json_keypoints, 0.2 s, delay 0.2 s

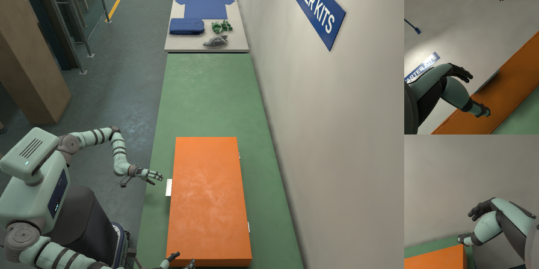R 712 -329 391, 56 70 -44, 82 -51 25, 44, tips 12 11 105, 18 68 106, 4 68 105. L 541 126 110, 78 -21 -59, -57 15 -81, 70, tips 13 2 105, 17 -81 105, 3 -80 105. Base. Camera 761 -571 1238, 1 67 -74, 100 -1 0
{"right": {"points": [644.0, -412.6, 444.1, 685.0, -312.5, 382.9, 738.1, -345.3, 398.8], "thumb": [12.4, 11.1, 104.5], "index": [18.1, 68.4, 105.7], "middle": [3.8, 67.7, 105.2]}, "left": {"points": [447.5, 151.4, 180.1, 515.7, 132.8, 73.2, 566.8, 119.1, 146.1], "thumb": [12.8, 2.2, 104.6], "index": [17.5, -80.7, 105.1], "middle": [3.4, -80.5, 105.1]}, "base": [0.0, 0.0, 0.000]}

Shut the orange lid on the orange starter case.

{"right": {"points": [644.0, -412.5, 444.0, 684.9, -312.3, 382.8, 738.3, -345.3, 398.7], "thumb": [12.5, 10.8, 104.5], "index": [18.1, 68.6, 105.7], "middle": [3.8, 67.8, 105.1]}, "left": {"points": [433.3, 167.6, 205.8, 494.0, 150.8, 94.2, 549.9, 135.9, 163.1], "thumb": [12.9, 2.1, 104.6], "index": [17.4, -80.8, 104.9], "middle": [3.5, -80.9, 104.8]}, "base": [-0.2, 0.0, 0.000]}
